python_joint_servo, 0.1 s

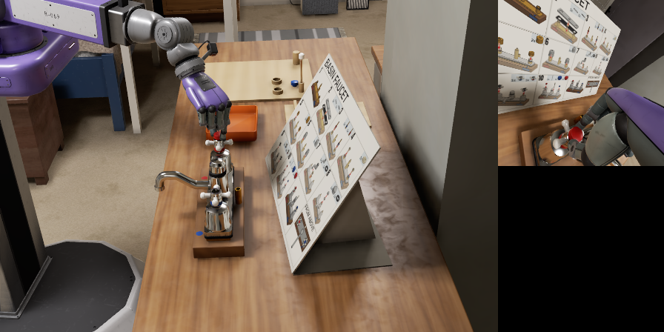R joints 23 87 22 -18 -52 27, 604 -267 143, 0 -4 -100, 72 -69 3, 1, tips 15 32 122, 16 63 122, 7 32 70, -8 28 64, -17 31 56. Torso joints 708. Camera 832 -1480 824, -11 84 -53, 99 11 -4
arm.servo_j([0.398, 1.517, 0.022, -0.308, -0.904, 0.469])
arm.gripper.move(0.001)
arm.move_thumb(0.015, 0.032, 0.122)
arm.move_index(0.016, 0.063, 0.122)
arm.move_middle(0.007, 0.032, 0.070)
arm.move_ring(-0.008, 0.028, 0.064)
arm.move_little(-0.017, 0.031, 0.056)
torso.move(0.708)

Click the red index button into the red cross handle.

arm.servo_j([0.399, 1.510, 0.023, -0.308, -0.897, 0.470])
arm.gripper.move(0.000)
arm.move_thumb(0.016, 0.045, 0.117)
arm.move_index(0.018, 0.051, 0.119)
arm.move_little(-0.017, 0.031, 0.057)
